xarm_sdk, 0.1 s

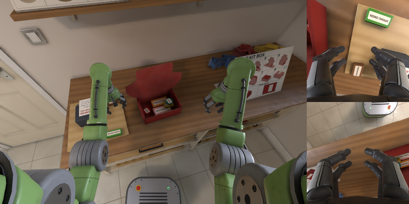R 458 -302 171, 0 0 -100, 0 100 0, 32, tips 18 -24 146, 18 24 147, -18 24 147, -18 -24 147. L 500 211 114, -1 -1 -100, -50 87 0, 63, tips 18 40 147, 18 -39 147, -18 -39 147, -18 39 147. Base. Head 0 55. Camera 105 -1 732, 57 0 -82, 0 -100 0
right.set_servo_cartesian([458.4, -301.7, 171.2, -179.7, 0.1, -180.0])
right.set_gripper_position(218)
right.move_thumb(18.4, -24.0, 146.3)
right.move_index(18.4, 24.3, 146.6)
right.move_middle(-18.4, 24.4, 146.5)
right.move_ring(-18.4, -24.2, 146.5)
left.set_servo_cartesian([500.2, 210.6, 113.5, -180.0, -0.7, -150.1])
left.set_gripper_position(422)
left.move_thumb(18.1, 39.5, 146.7)
left.move_index(18.4, -39.1, 146.6)
left.move_middle(-18.4, -38.9, 146.6)
left.move_ring(-18.4, 39.3, 146.7)
base.move(0.0, 0.0, 0.0)
head.move(0.0, 55.0)

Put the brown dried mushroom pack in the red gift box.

right.set_servo_cartesian([458.0, -301.8, 170.8, -179.8, 0.0, -180.0])
right.set_gripper_position(216)
right.move_thumb(18.4, -23.5, 146.5)
right.move_middle(-18.4, 23.7, 146.0)
right.move_ring(-18.4, -23.9, 147.0)
left.set_servo_cartesian([557.8, 242.6, 113.6, -180.3, -0.1, -155.1])
left.set_gripper_position(424)
left.move_thumb(18.1, 39.7, 146.7)
left.move_index(18.4, -39.4, 146.7)
left.move_middle(-18.4, -39.3, 146.7)
left.move_ring(-18.4, 39.8, 146.7)
